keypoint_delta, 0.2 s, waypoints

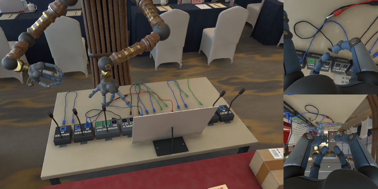R -523 741 1163, 86 48 17, 20 -62 76, 37, tips 0 -28 179, 29 0 179, 0 28 179, -29 0 179. L -203 871 1081, 0 100 0, 35 0 94, 16, tips 0 18 161, 143 0 160, 0 -17 160, -144 0 159. Base. Camera 965, 0 60 80, 100 0 0

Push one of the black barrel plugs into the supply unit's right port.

R499500500501500501501500501i500500500m500500500r500500500 L506533495497500490503499505t500495498i496500504m500506496r505500504 B500500500
